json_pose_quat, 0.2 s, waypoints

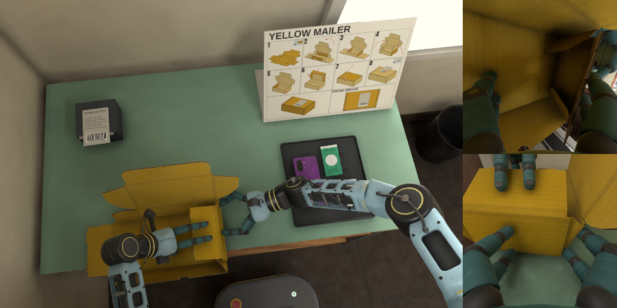R 404 124 39, -10 92 -37, 99 10 0, 79, tips 18 -42 131, 19 54 129, -19 42 131, -19 -43 131. L 359 232 58, 9 -63 -77, 11 -76 63, 112, tips 19 68 130, 19 -65 132, -19 -67 131, -19 66 131. Base. Camera 236 149 1104, 31 -7 -95, -17 -99 1
{"right": {"position": [0.404, 0.124, 0.039], "rotation": [0.417, -0.554, -0.615, -0.376], "gripper": 0.079, "thumb": [0.018, -0.042, 0.131], "index": [0.019, 0.054, 0.129], "middle": [-0.019, 0.042, 0.131], "ring": [-0.019, -0.043, 0.131]}, "left": {"position": [0.359, 0.232, 0.058], "rotation": [0.337, 0.939, 0.065, 0.022], "gripper": 0.112, "thumb": [0.019, 0.068, 0.130], "index": [0.019, -0.065, 0.132], "middle": [-0.019, -0.067, 0.131], "ring": [-0.019, 0.066, 0.131]}, "base": [0.000, 0.000, 0.000]}

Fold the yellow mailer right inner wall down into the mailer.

{"right": {"position": [0.401, 0.129, 0.038], "rotation": [0.418, -0.552, -0.618, -0.372], "gripper": 0.063, "thumb": [0.019, -0.044, 0.131], "index": [0.019, 0.025, 0.130]}, "left": {"position": [0.364, 0.228, 0.043], "rotation": [0.291, 0.953, 0.073, 0.031], "gripper": 0.103, "thumb": [0.019, 0.063, 0.132], "index": [0.019, -0.066, 0.131], "middle": [-0.019, -0.082, 0.122]}, "base": [0.000, 0.001, 0.000]}
